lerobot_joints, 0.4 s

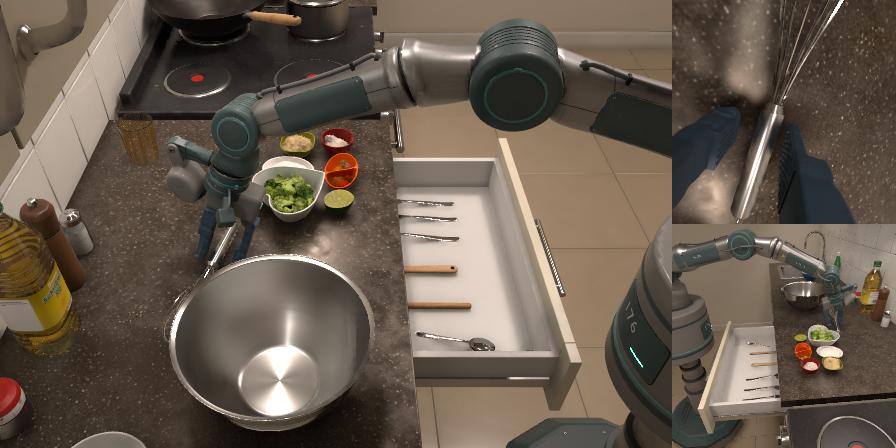R joints 11 70 44 13 48 81, 855 -123 165, 33 10 -94, 93 -18 31, 42. Torso joints 259. Camera 633 584 892, 1 -73 -69, -100 -1 -1
{"j1.pos": 11.4, "j2.pos": 69.7, "j3.pos": 44.4, "j4.pos": 13.1, "j5.pos": 48.2, "j6.pos": 80.5, "grip.pos": 47, "t1.pos": 258.5}

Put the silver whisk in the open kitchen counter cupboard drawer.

{"j1.pos": 11.4, "j2.pos": 70.2, "j3.pos": 44.4, "j4.pos": 13.2, "j5.pos": 47.9, "j6.pos": 80.3, "grip.pos": 22, "t1.pos": 258.5}
